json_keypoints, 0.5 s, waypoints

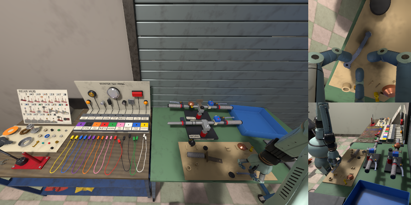R 248 -351 43, -3 0 -100, 100 -9 -3, 33, tips 0 -24 132, 21 12 132, -21 12 132. Base. Camera 57 208 740, 77 -2 -64, -3 -100 0
{"arm": {"points": [250.8, -351.5, 162.8, 221.3, -348.9, 43.5, 273.9, -353.4, 42.1], "thumb": [0.0, -24.3, 132.4], "index": [21.0, 12.2, 132.5], "middle": [-21.1, 12.4, 132.2]}, "base": [0.0, 0.0, 0.000]}

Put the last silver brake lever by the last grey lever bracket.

{"arm": {"points": [249.4, -350.3, 127.7, 219.9, -347.7, 8.5, 272.6, -352.4, 7.1], "thumb": [0.0, -24.2, 132.4], "index": [21.3, 11.7, 132.9], "middle": [-21.1, 12.4, 133.0]}, "base": [0.0, -0.1, 0.000]}
